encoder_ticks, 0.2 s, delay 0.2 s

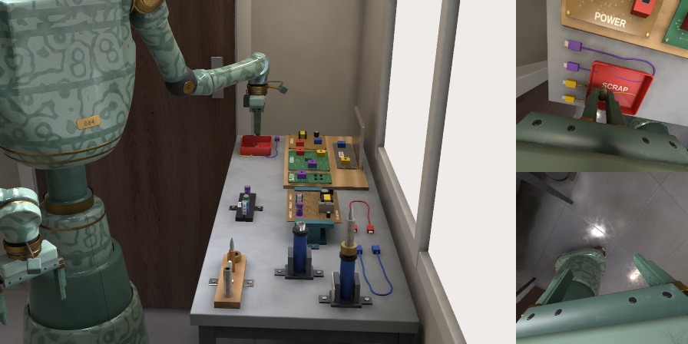R joints 18 42 -56 94 62 -84 69, 318 -261 798, 0 0 -100, 0 -100 0, 110. L joints -8 24 84 74 53 -119 -1, 18 683 883, 0 0 -100, 66 -75 0, 15. Torso joints 476. Base. Camera 1349 -665 1501, -65 66 -38, 71 70 0
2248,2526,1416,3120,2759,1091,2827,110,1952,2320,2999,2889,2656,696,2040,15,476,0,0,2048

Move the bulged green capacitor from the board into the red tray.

2249,2526,1416,3119,2759,1091,2827,110,1953,2313,2983,2877,2641,729,2032,0,476,0,0,2048
